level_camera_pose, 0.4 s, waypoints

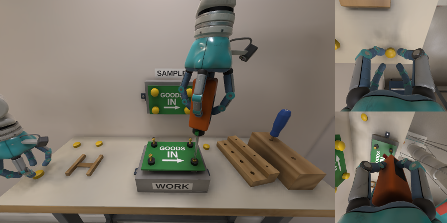R 76 95 224, 0 100 -1, -50 -1 -87, 34, tips 0 -22 122, 23 0 122, 0 26 122, -24 0 122. L -425 310 243, 0 100 1, 70 0 -71, 40, tips 0 27 123, 27 0 123, 0 -27 123, -27 0 123. Base. Head 0 25. Camera 347, 0 42 91, 100 0 0
R519524306500600499450499413034t500500500i500500500m500500500r500500500 L394577311500600501570500429040t500500500i500500500m500500500r500500500 B500500500 E500500

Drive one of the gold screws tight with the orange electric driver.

R519525306501600498450499414020t500538468i453500454m500451453r547500455 Lt500500501m500501500
